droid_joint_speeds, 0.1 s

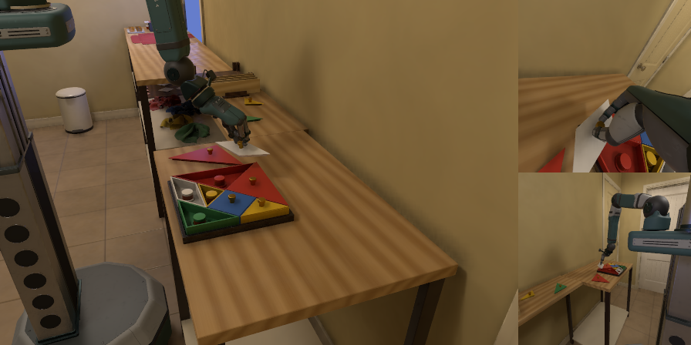R joints 35 65 107 -35 29, 529 -292 108, 30 15 -94, 53 -84 4, 4, tips 16 33 124, 16 60 125, 6 45 64. Torso joints 908. Base. Camera 254 -1203 532, 30 82 -48, 94 -34 -1

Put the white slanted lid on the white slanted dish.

[0.39, -0.04, 0.38, -0.42, -0.07, 1.00, 0.000, 0.000, 0.000, 0.000, 0.000, 0.000, 0.000, 0.000, 0.000, 0.000, 0.000, 0.000, 0.00]
